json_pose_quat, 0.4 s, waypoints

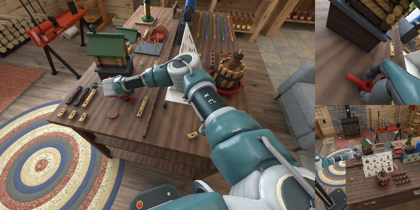R 642 12 22, 0 0 -100, 87 -49 0, 23, tips 15 27 124, 24 65 125, 7 66 125, -10 40 63, -21 39 57. Base. Camera 125 -23 629, 55 -17 -82, -29 -96 0
{"arm": {"position": [0.642, 0.012, 0.022], "rotation": [0.000, 0.864, 0.504, -0.001], "gripper": 0.023, "thumb": [0.015, 0.027, 0.124], "index": [0.024, 0.065, 0.125], "middle": [0.007, 0.066, 0.125], "ring": [-0.010, 0.040, 0.063], "little": [-0.021, 0.039, 0.057]}, "base": [0.000, 0.000, 0.000]}

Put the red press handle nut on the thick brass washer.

{"arm": {"position": [0.639, -0.013, 0.088], "rotation": [0.002, 0.849, 0.529, 0.002], "gripper": 0.008, "thumb": [0.017, 0.048, 0.118], "index": [0.022, 0.054, 0.123], "middle": [0.006, 0.056, 0.121], "ring": [-0.010, 0.040, 0.059], "little": [-0.021, 0.039, 0.054]}}
